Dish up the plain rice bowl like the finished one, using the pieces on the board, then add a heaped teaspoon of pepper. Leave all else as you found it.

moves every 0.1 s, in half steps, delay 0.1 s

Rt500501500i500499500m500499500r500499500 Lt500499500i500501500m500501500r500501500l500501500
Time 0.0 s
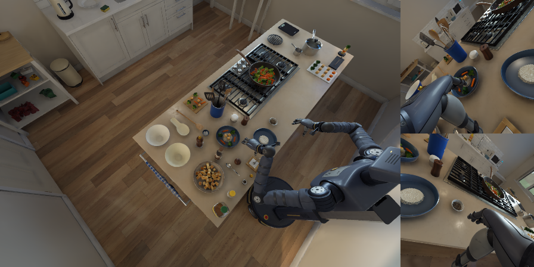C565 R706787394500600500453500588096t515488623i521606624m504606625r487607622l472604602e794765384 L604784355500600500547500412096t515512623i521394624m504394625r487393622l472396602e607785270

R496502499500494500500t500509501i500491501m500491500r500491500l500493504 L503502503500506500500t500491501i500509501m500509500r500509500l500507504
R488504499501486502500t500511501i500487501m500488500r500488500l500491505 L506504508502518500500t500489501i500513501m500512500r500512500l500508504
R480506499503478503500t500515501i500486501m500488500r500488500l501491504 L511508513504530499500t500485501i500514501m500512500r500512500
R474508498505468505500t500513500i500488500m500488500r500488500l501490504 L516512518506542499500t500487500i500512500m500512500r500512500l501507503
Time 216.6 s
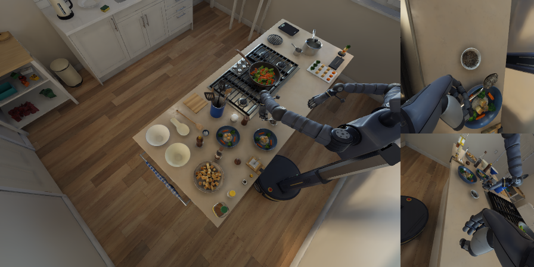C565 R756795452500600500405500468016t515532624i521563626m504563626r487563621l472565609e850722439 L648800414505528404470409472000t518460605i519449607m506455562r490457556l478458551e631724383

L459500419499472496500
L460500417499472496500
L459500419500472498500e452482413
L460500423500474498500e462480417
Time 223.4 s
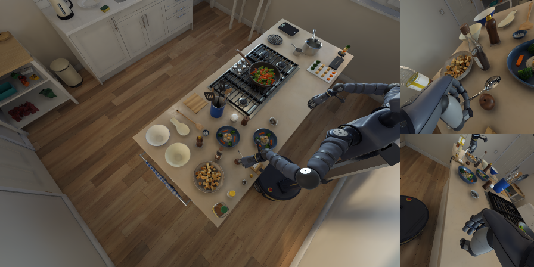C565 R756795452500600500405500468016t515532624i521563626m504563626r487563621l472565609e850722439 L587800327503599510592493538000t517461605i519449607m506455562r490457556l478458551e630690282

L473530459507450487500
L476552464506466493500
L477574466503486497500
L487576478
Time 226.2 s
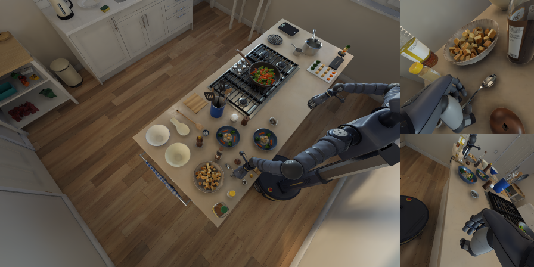C565 R756795452500600500405500468016t515532624i521563626m504563626r487563621l472565609e850722439 L581818318505599515579486560010t517471606i517435608m506457574r490459563l479461558e622698293

L502422499r500500502l500500502e540464442
L502414499
L500416500r500501501
L500432500r500501501
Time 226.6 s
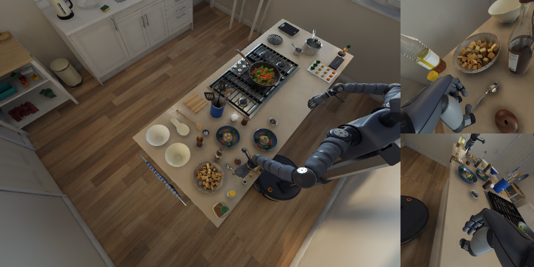C565 R757795451500600500405500468016t515532624i521563626m504563626r487563621l472565609e850722439 L581798317505599515579486560010t517471606i517435608m506457574r490460565l479461559e630690281

L500454500
L500476500
hold
L500498500
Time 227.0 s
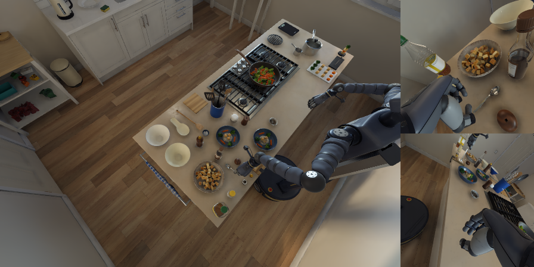C565 R756795452500600500405500468016t515532624i521563626m504563626r487563621l472565609e850722439 L581794317506599515579486560010t517471606i517435608m506457574r490460566l479461559e634687278

hold
L500500500
hold
hold
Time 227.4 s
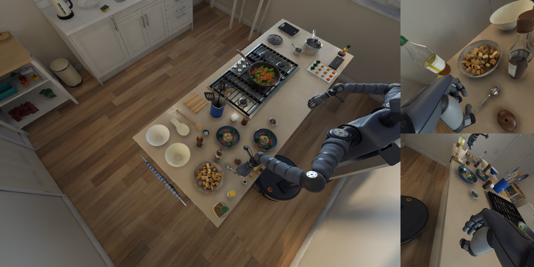C565 R756795452500600500405500468016t515532624i521563626m504563626r487563621l472565609e850722439 L581794317506599515579486560010t517471606i517435608m506457574r490460566l479461559e634687278

hold
hold
hold
hold
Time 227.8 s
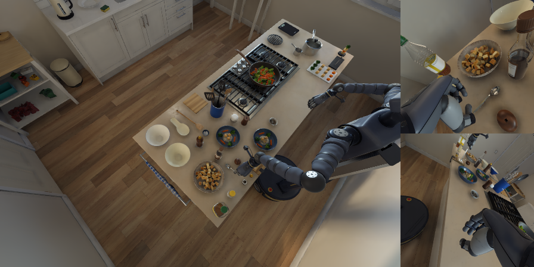C565 R756795452500600500405500468016t515532624i521563626m504563626r487563621l472565609e850722439 L581794317506599515579486560010t517471606i517435608m506457574r490460566l479461559e634687278

done
